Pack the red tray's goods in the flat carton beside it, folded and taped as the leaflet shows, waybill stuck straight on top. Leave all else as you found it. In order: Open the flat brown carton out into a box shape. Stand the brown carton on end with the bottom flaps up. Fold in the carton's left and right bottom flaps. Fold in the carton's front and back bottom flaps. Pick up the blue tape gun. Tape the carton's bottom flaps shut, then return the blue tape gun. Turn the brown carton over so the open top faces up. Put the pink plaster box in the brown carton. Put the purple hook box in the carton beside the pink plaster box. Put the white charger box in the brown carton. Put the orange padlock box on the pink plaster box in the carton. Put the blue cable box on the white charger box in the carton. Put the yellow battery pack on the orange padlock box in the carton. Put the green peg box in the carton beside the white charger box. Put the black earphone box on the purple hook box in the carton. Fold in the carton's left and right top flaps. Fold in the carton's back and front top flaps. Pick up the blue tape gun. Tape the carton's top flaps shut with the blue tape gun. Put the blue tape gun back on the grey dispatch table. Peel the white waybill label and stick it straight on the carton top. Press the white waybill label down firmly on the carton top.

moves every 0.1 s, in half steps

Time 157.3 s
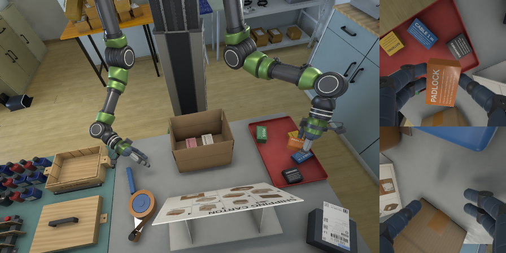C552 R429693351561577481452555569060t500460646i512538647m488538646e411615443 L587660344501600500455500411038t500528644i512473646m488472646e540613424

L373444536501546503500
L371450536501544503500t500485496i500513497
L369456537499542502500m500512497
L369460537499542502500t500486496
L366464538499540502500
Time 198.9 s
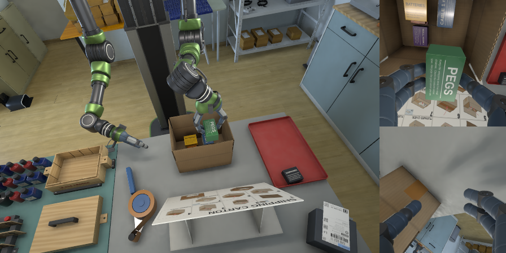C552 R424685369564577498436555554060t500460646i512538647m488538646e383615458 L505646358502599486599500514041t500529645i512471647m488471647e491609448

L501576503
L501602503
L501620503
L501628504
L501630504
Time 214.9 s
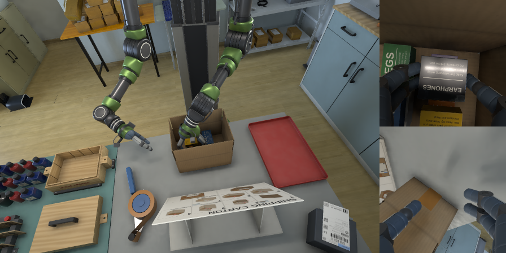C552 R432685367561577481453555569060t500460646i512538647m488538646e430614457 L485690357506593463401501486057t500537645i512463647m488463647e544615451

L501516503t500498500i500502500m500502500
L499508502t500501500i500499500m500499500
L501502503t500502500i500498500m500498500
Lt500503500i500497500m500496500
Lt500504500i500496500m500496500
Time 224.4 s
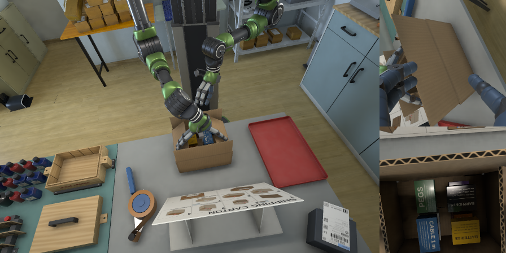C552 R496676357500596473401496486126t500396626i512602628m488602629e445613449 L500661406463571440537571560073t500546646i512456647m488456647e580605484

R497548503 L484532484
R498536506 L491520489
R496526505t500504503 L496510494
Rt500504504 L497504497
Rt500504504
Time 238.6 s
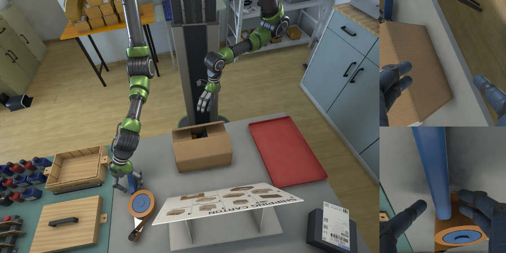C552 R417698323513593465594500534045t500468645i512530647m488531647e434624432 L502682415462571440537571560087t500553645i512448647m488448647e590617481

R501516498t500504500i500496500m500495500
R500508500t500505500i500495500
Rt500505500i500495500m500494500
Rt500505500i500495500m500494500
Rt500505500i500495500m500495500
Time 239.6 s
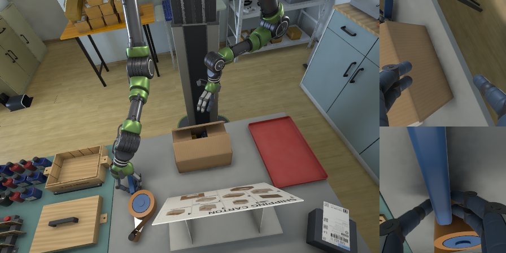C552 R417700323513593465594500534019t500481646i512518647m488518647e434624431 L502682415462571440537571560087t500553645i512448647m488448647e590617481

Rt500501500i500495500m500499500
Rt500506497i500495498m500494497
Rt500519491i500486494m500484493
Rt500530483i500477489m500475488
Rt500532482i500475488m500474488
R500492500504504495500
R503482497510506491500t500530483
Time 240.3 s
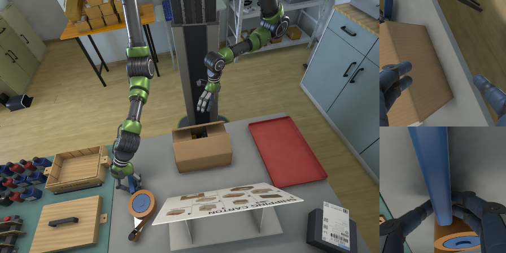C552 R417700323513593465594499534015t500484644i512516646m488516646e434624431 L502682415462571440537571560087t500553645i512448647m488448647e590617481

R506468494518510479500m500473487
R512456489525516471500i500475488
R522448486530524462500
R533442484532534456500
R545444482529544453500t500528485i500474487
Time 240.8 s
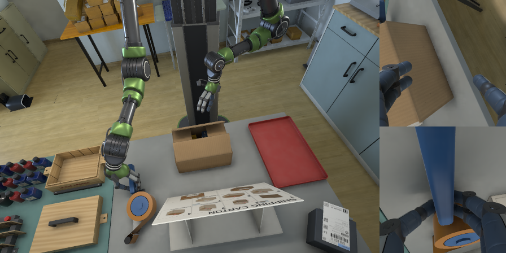C552 R420692321528593478595475519015t500485643i512516646m488517647e431618421 L502682415462571440537571560087t500553645i512448647m488448647e590617481

R553446480527552452500
R558452480523556453500
R561456477519560452500
R559462476513562451500
R556466473510564453500
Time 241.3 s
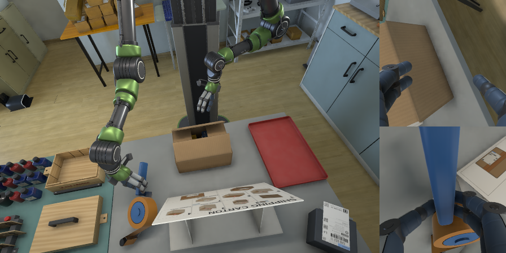C552 R433683316550583476581446477015t500485643i512517646m488517647e430611410 L502682415462571440537571560087t500553645i512448647m488448647e590617481

R554468472505566455500
R553468470502566458500
R546460476498562463500
R536444481496558469500
R523420489495554479500
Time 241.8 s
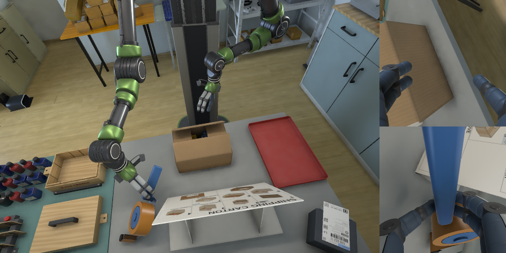C552 R443676310554569453545428447015t500485643i512517646m488517647e430612412 L502682415462571440537571560087t500553645i512448647m488448647e590617481

R511402498494550485500
R503392503494548492500
R500394506496550494500
R502414507495560496500
R504436506497570497500
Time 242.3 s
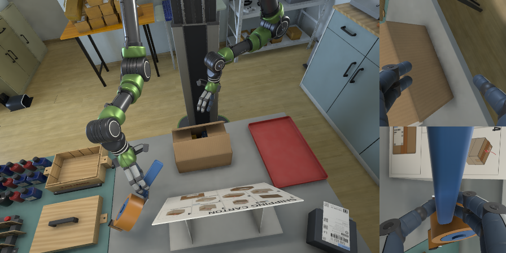C552 R444656309537565433517425436015t500485643i512517646m488517647e433618420 L502682415462571440537571560087t500553645i512448647m488448647e590617481

R506460506496580499500t500527486i500472486m500472486
R507474505498582499500
R505484504497570501500
R503488503497552501500
R501492503497530501500
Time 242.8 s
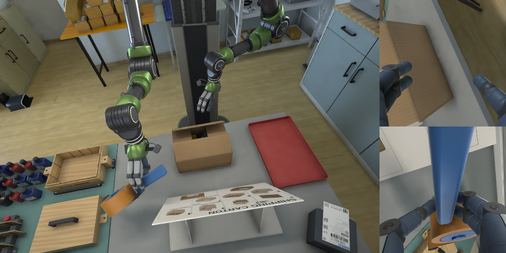C552 R444651309500564423483424437015t500484643i512517646m488516647e439621425 L502682415462571440537571560087t500553645i512448647m488448647e590617481

hold
hold
R499496504
hold
hold
R501500504 L499504502
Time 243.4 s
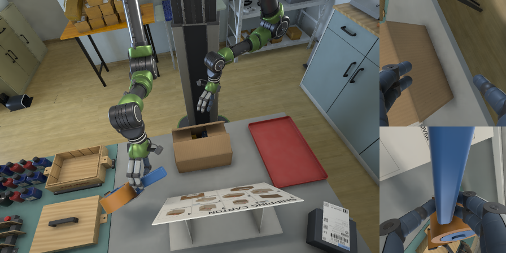C552 R444651309495564423479424438015t500484643i512517646m488516647e439621425 L502682415462571440537571560087t500553645i512448647m488448647e590617481

R499512502e502514501 L499514502e497516501
R499524502e500528500 L499526502e497530501
R499528502e501534498 L499532502e497536501
R499518502e500526500 L499522502e497526501
Rt500527487m500472485
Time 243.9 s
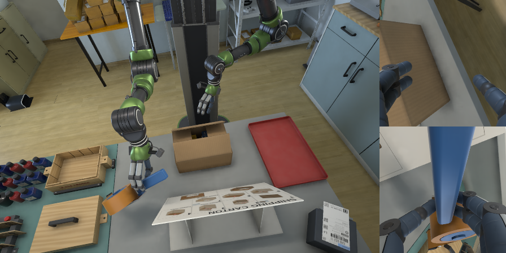C552 R444655309495564423479424438015t500484643i512517646m488516647e439625425 L502687415462571440537571560087t500553645i512448647m488448647e590622481

R501500504
hold
R501498504499500504500
hold
hold
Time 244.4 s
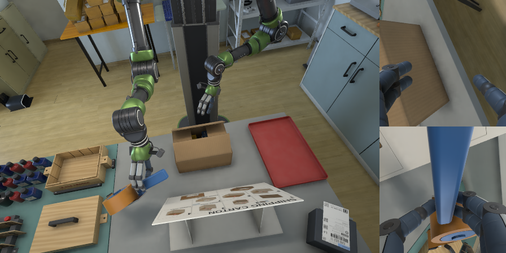C552 R444656309495564423480424438015t500484644i512517646m488516647e439626425 L502687415462571440537571560087t500553645i512448647m488448647e590622481

R499490516498508493500 L499484497506496508500m500499500
R496482535496516482500 L498466493511490518500
R493470563493530466500 L496440480520480533500
R491460588492540451500 L493420466527472545500
R491452605489546439500 L490408444532468555500
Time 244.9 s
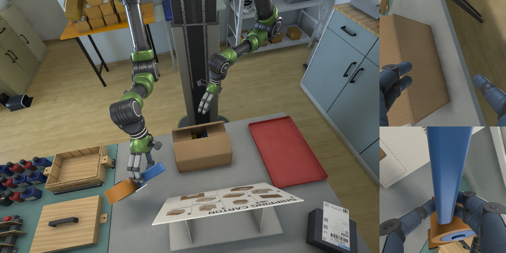C552 R444652317495563422459428444015t500484644i512517646m488516647e438630433 L502679412457571444521568570087t500553645i512448647m488448647e584622491

R489448611487546434500 L486406425533466562500
R490448613484544429500 L484410406534464567500
R488448612483542428500 L481418390534464567500
R490448613480538430500 L481430377535464565500
R492448609479534431500 L482440369533466562500
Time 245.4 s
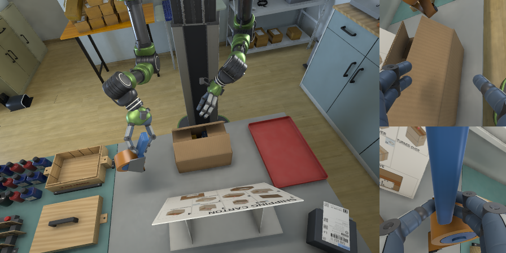C552 R442642339499556417415456471015t500484644i512517646m488516647e436636460 L497662393441561447474547584088t500553645i512448647m488448647e555629491

R493452606480528436500 L482452369533468558500
R492456597478522442500t500526488i500472485m500472485 L481464371530470555500
R493464580480518453500 L483476390525476545500
R494472559485512465500 L487486415518480534500
R496482537490508480500 L492492449510488520500
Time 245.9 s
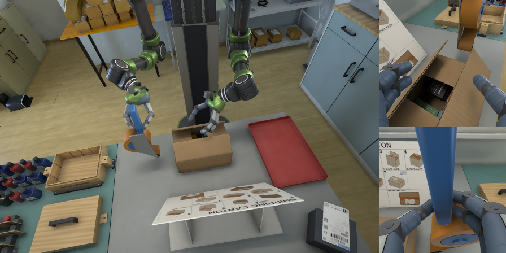C552 R440634357506543410401491489015t500483644i512516646m488515646e441635485 L493655368432549446446515583088t500553645i512448647m488448647e548636469

R498490518t500528486 L496496475505494510500
hold
hold
R501498503500500500500
L501500503
L501502503
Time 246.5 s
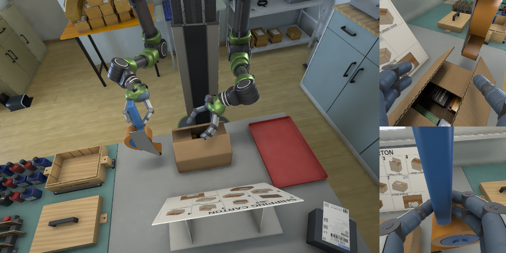C552 R440633359506541409400495491015t500483644i512516646m488515646e443635488 L493654365431547445443510581088t500553645i512448647m488448647e548636467

R504504506500498500500 L501512503
R508514507501496498500 L501524503
R514526509501494498500 L503542503
R518532510501494498500 L502556505
R522530510501494496500 L502564507500498500500
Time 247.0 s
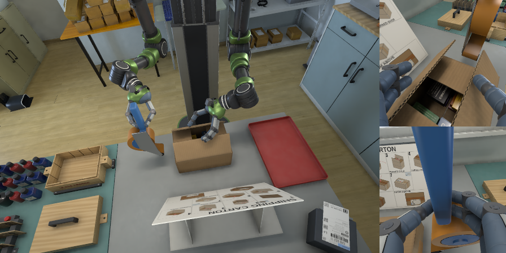C552 R442637360509542409401496489015t500483644i512516646m488515646e443634489 L493660365431547445443510581088t500553645i512448647m488448647e548636467

R524526510 L501564509
R523522508501498496500 L501562509m500501500
R521516505 L501556509502500501500
R518510504 L502550507504500501500t500500501
R516504503 L500544506506500502500m500502500
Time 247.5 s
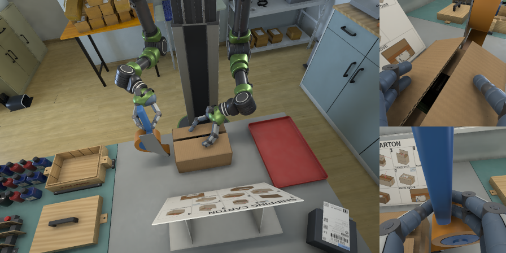C552 R446641361511542410401499487015t500483644i512516646m488515646e443634492 L493671366431547445442510581088t500553645i512448647m488447646e548636468

L501534504
R506500502 L501528503504500501500
Lt500503500m500501501
hold
Lt500504499
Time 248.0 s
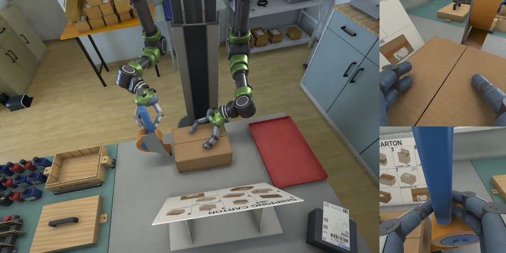C552 R448642362511542410401499487015t500483644i512516646m488515646e442634492 L493674366430546445442508581085t500551646i512448647m488449646e547636468

hold
Lt500504499
hold
Lt500505500m500499501
hold
R501496498
Lt500505499m500498501
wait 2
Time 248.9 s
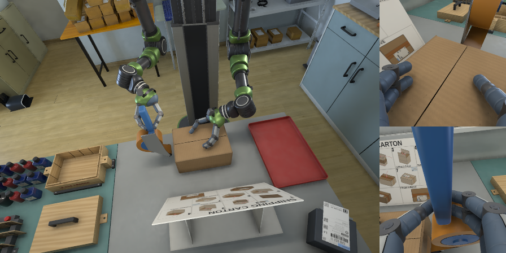C552 R448642361511542410401499487015t500483644i512516646m488515646e442634492 L493674366430546445442509581088t500554645i512448647m488449647e547636468

R504498501500500494500
R506498500503498486500 Lm500497500
R510500501504498476500
R515500501505498466500m500474487
R516500501507498460500
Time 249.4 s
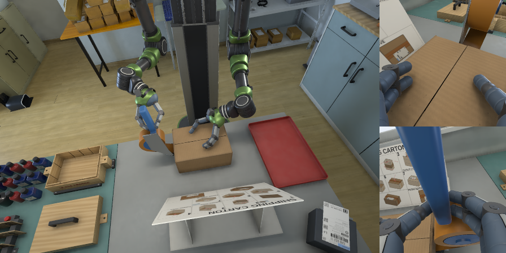C552 R450642362518542411402513486015t500482645i512514645m488516646e443634491 L493674366430546445442509581088t500553645i512448647m488449647e547636468

R518498502509498456500 Lm500497500
R518494502507496462500t500530485i500476488
R516486503505498468500 Lm500497500
R512474502503498478500i500479489m500471486
R508462501 Lm500497500
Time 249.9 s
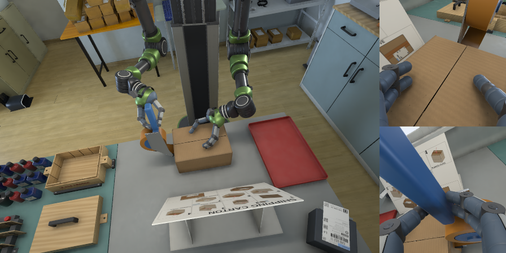C552 R452640362528541413407533486017t500481646i512512644m488518646e443634490 L493674367430546445442509581088t500553645i512448647m488448647e547636468

R508454501 Lt500503500
R508452501t500532483i500481490
R516454503499500496500
R524460504499500502500 Lm500496500
R534468505497500508500 L499512502504500499500
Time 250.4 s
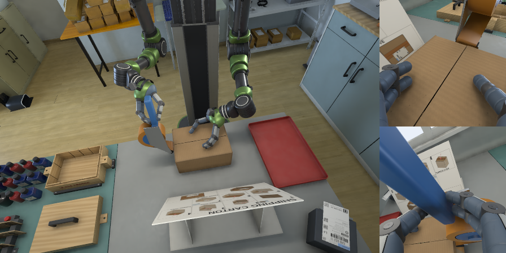C552 R454631362526541413406530486017t500481646i512512644m488519646e442634489 L493674367430546445442509581088t500553645i512448647m488448646e547636468

R542474508497500514500
R548480508496500518500
R550486509496500518500
R552492508497500520500 L500512500m500497501
R551496507497500522500
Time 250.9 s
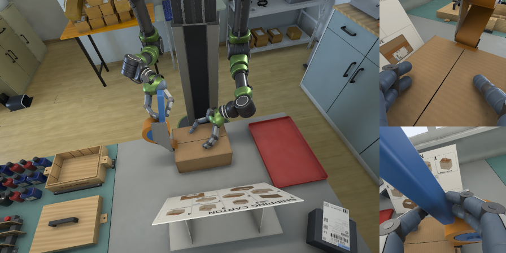C552 R463628364519543412402514485017t500481646i512512644m488518645e439634492 L493674367430546445442508581088t500553645i512448647m488448646e547636468

R551498505496502524500i500481492
R553500506496502524500
R553500506496502524500
R553502506496502524500
R553502506496502524500 Lt500504500
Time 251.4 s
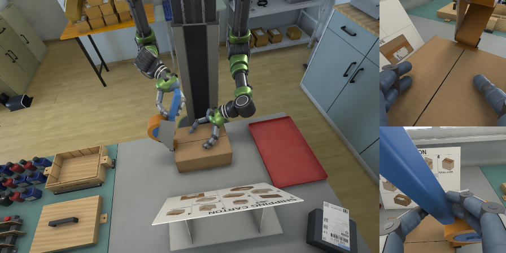C552 R472628365509543410401493487017t500481646i512512644m488518645e433634491 L493674367430546445442509581088t500553645i512448647m488448647e548636468

R554504504497502522500 Lm500497500
R556504505495502520500t500533482m500471487
R556506503495502520500 Lt500503500
R556508503496502518500
R556510503499502516500
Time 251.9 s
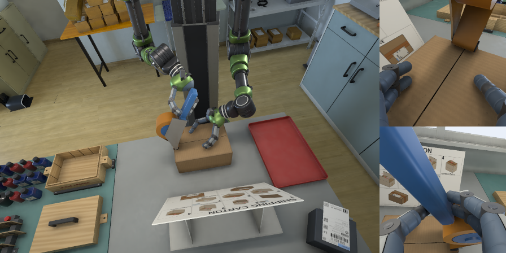C552 R483629365500541409403476489016t500482645i512513645m488518645e429635485 L493674367430546445442509581089t500554646i512448647m488448647e548636468

R554508504500502513500 Lt500502500
R550506503499500508500 Lt500499500i500502500m500501500
R542504502501500504500 Lt500494500i500504500m500504500
R531502502499500502500 Lt500490500i500507500m500507500
R518500502 Li500505500
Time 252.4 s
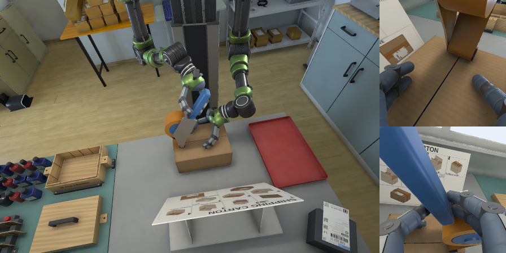C552 R492630366497540409405470490016t500482645i512513645m488518645e430636479 L493675367430546445442509581082t500550646i512453647m488448646e548636468

Lt500495500i500501500m500505501
Lt500499500i500498500m500504501
Lt500502500i500497500m500503501
R501500498 Lt500503500i500497500m500502501
Li500497500
L499508502t500504500m500501500
L499502504504500499500t500506500i500496500m500499500
L495494513500496500500t500508500i500495500m500496500
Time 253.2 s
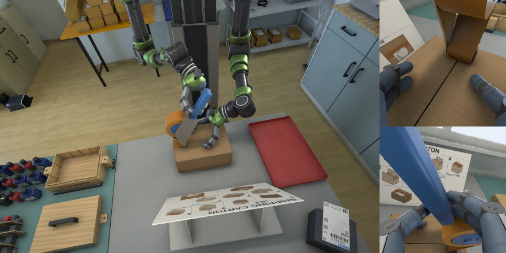C552 R493630366497540408405470490016t500482645i512513645m488518645e430636479 L493675367430546445442509581083t500549646i512450647m488448646e548636468

L491484531495490502500t500508500i500494500
L483480555489480509500t500508500m500496501
L474480582482468515500t500504499m500498500
L470492598479462518500t500501500
L472504598479460518500
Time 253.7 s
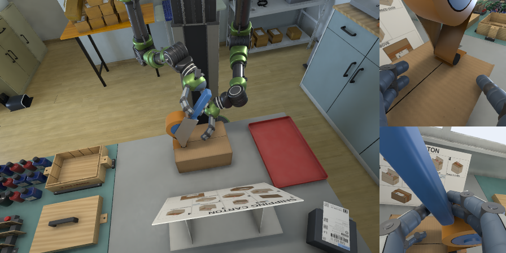C552 R493630366497540408405470490016t500482645i512513645m488518645e430636479 L489672377437537432430511570097t500558645i512444647m488444647e553632486

R501500503 L480518582483466517500
R506502500 L489530557491476514500
R518502502 L497534533495486509500
R533502503 L499530516498494506500
R551500507 L499522508
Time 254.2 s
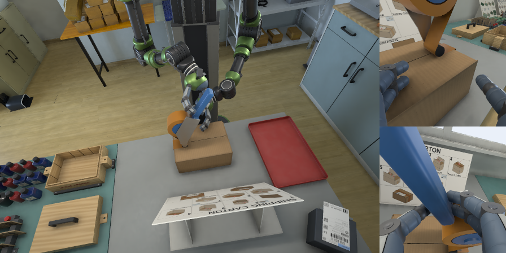C552 R495630366497540408405470490016t500482645i512513645m488518645e431636477 L486675388447526419418510557096t500557646i512444647m488443646e566626494

R567500508
R578500508
R584502508 Lm500503501
R586502509 L504516506509498505500
R586500509 Lm500504501
